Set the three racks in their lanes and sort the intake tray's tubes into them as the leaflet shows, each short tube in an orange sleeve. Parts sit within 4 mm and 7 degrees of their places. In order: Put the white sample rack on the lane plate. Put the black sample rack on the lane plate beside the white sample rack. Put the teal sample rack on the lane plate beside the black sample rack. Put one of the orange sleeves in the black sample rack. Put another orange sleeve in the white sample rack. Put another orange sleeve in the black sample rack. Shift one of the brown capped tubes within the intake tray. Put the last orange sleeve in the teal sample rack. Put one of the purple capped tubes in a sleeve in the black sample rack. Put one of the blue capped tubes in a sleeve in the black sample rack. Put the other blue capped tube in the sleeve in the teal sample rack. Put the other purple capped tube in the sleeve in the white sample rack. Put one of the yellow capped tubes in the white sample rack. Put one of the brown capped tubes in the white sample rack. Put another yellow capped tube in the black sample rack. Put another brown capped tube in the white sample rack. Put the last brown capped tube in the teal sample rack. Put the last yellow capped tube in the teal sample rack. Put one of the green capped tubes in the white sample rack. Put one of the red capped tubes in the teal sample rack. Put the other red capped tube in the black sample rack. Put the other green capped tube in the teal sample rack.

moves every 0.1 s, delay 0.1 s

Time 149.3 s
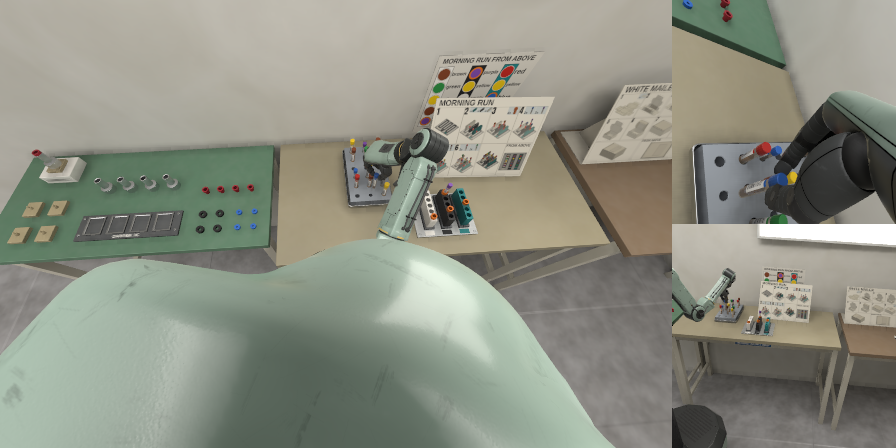C564 R536665376511598514422500563003t519540649i521571650m508553585r487549575e524651286

R542483488500505501500
R548490486500505500500
R550494485499505500500
R550494485499506500500
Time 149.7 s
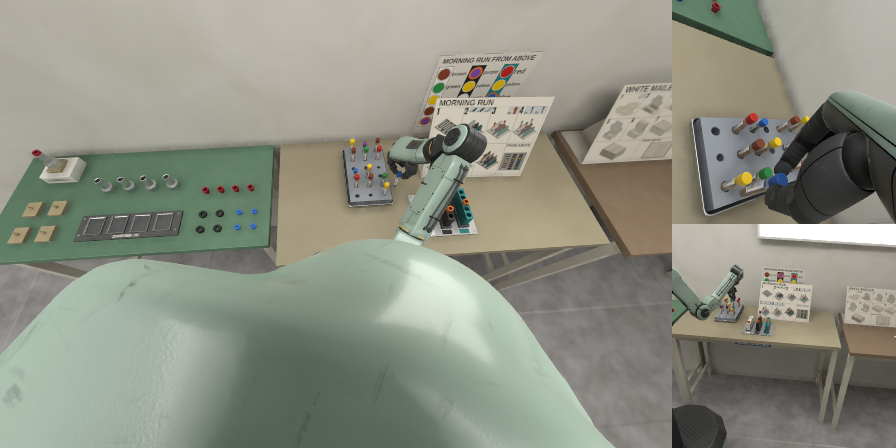C564 R553660371512598513426500567003t519540649i521571650m508553585r487549575e531649286

R550494486500506500500
R549494486500505499500
R549494486499505499500
R549495485499506500500
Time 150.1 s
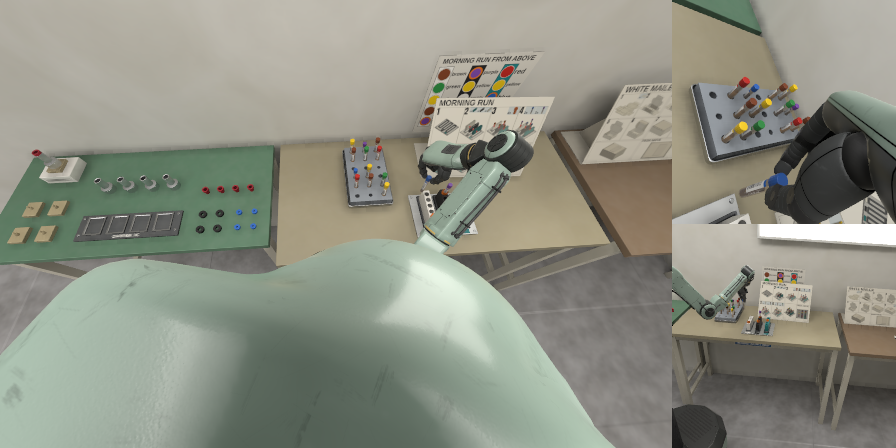C564 R575657364512598512432499573003t519540649i521571650m508553585r487549575e541646285

R549498486500506499500
R547503487500505499500
R538516489500504499500
R526527492500503499500
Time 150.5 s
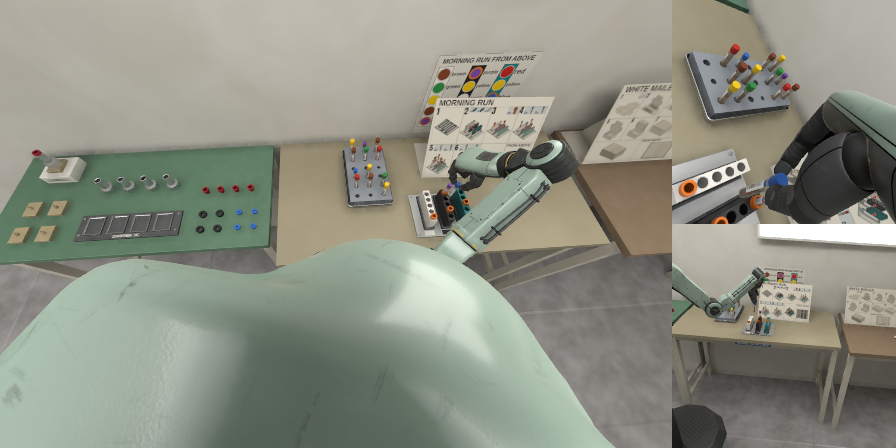C564 R598660357513599511439499579003t519540649i521571650m508553585r487549575e553641283

R513528496
R504522498500501499500
R500513499
hold
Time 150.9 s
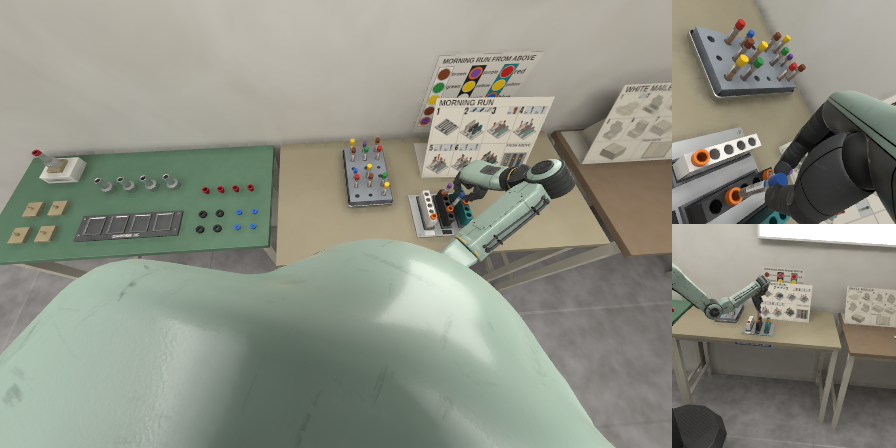C564 R602669356513599510440500580003t519540649i521571650m508553585r487549575e553642280

hold
hold
R500504502
R500508503
R500511501
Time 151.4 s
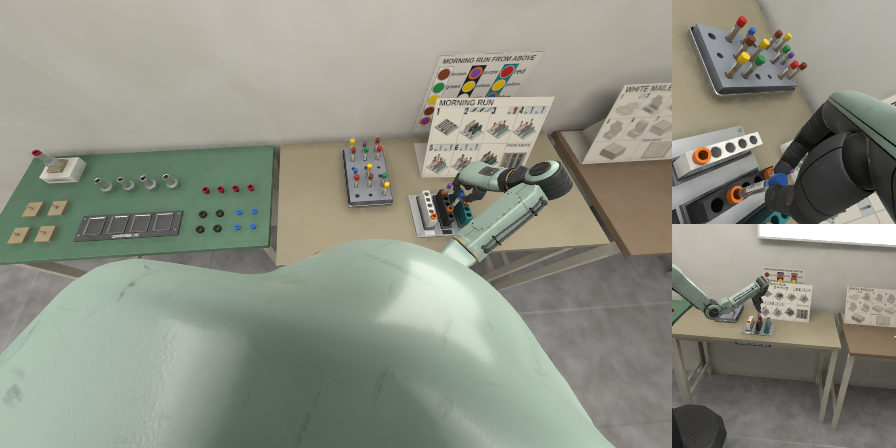C564 R602670356514598511440500580003t519540649i521571650m508553585r487549575e552642280

R500513500
R500516499
R500518499
R500516500
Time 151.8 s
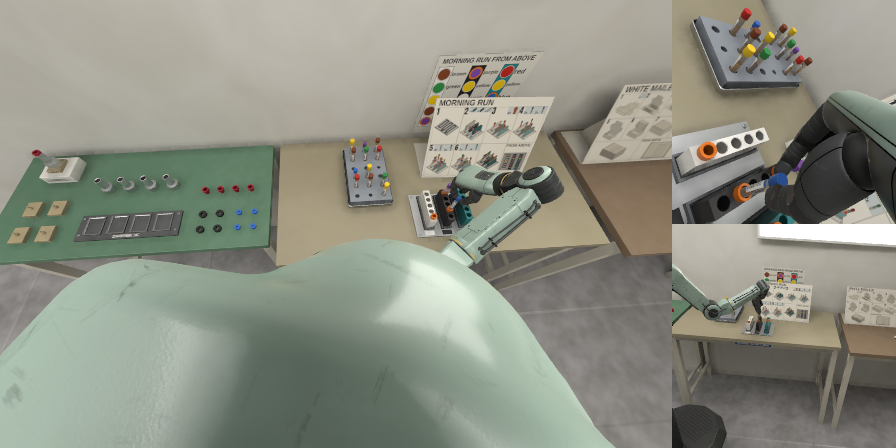C564 R602677357514598510440500580003t519540649i521571650m508553585r487549575e551644279

R500513500
R499507500
hold
hold
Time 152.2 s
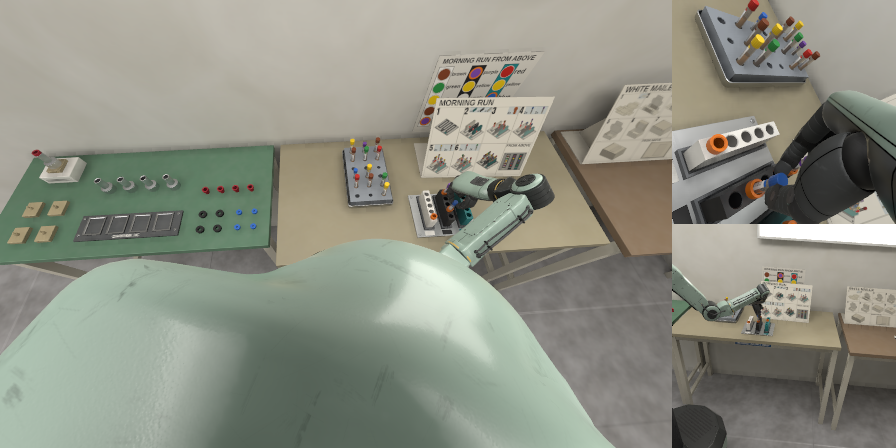C564 R602682356514598511440500580003t519540649i521571650m508553585r487549575e550644279

hold
Rt500501500i500499500
Rt499500500i500499500
Rt500499500i500501500
hold
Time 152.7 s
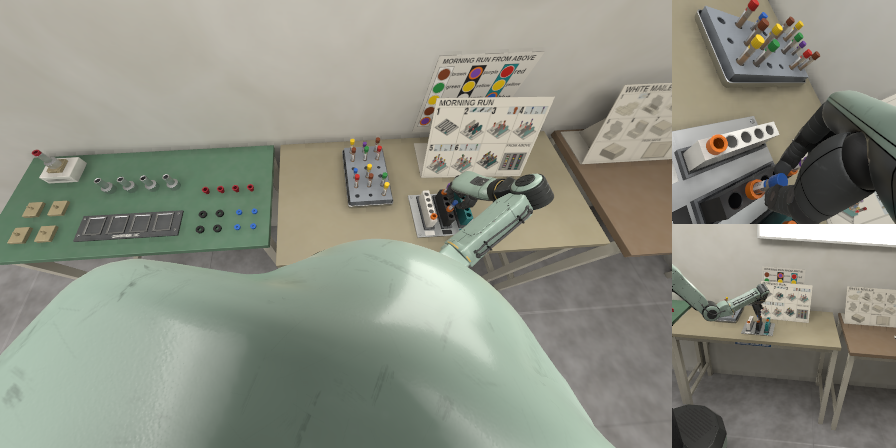C564 R602681357514598511440500580004t519539649i521572651m508553585r487549575e550644279

Rt501499500i500502500
Rt501499500
Rt500495500i499505500
Rt500496500m500500502r500499502
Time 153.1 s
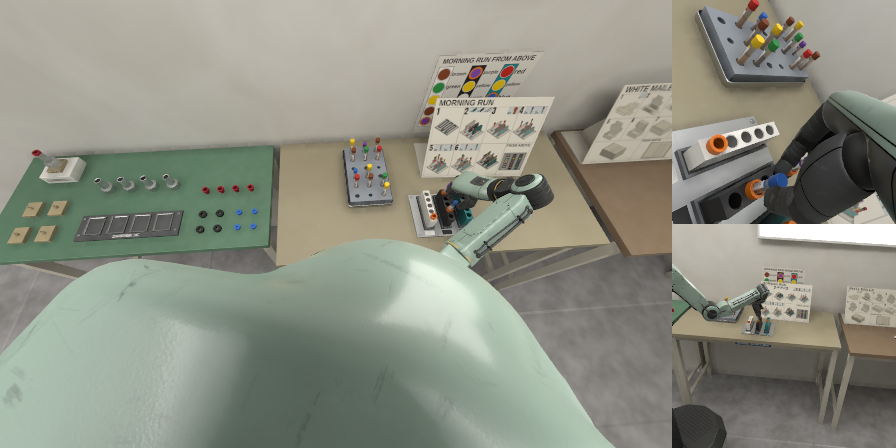C564 R602681356514598511440500580007t520537649i521574650m508553585r487549575e550644279

Rm500500503r500499503
Rm500499504r500499503
Rm500500502r500500502
Rm500500502
